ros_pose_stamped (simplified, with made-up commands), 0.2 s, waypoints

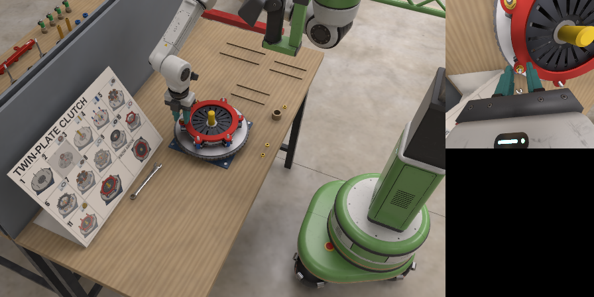R 729 250 108, 0 0 -100, -100 -6 0, 28. Base. Camera 165 1132 1250, 26 -56 -79, -91 -42 0
pose: {position: {x: 0.7286, y: 0.2500, z: 0.1076}, orientation: {x: -0.726, y: 0.687, z: 0.001, w: 0.001}}
gripper: {position: 0.0284}
base: {forward: 0.0000, left: 0.0000, turn_left: 0.000}

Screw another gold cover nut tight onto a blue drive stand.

pose: {position: {x: 0.7283, y: 0.2497, z: 0.1078}, orientation: {x: -0.725, y: 0.688, z: 0.001, w: 0.000}}
gripper: {position: 0.0283}
base: {forward: 0.0000, left: -0.0001, turn_left: 0.000}
